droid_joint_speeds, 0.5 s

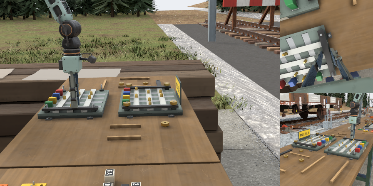R joints -25 37 -21 121 27 27 -15, 437 53 64, 0 -1 -100, -1 -100 1, 34. Torso joints 439. Base. Camera 667 -1386 439, 2 97 -24, 100 -2 -2

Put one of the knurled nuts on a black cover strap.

[-0.07, -0.11, -0.08, 0.00, -0.08, 0.11, 0.07, 0.76, 0.000, 0.000, 0.000, 0.000]
